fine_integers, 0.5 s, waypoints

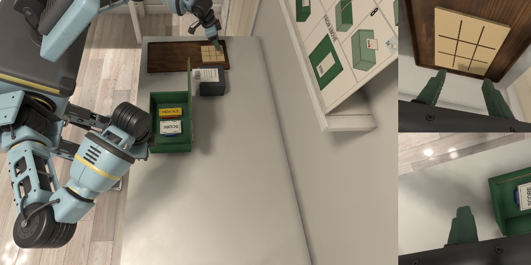R 420 -321 169, 0 0 -100, 4 100 0, 0. L 718 294 74, 39 1 -92, -4 100 0, 60. Base. Camera 554 -652 898, 5 48 -87, 100 -5 3
42040,-32058,16857,600,31401,4,0,71828,29428,7399,-524,27370,97,5983,0,0,0

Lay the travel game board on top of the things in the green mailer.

42017,-32051,16866,599,31401,15,39,73187,29305,7310,-505,27033,159,5983,2,2,0
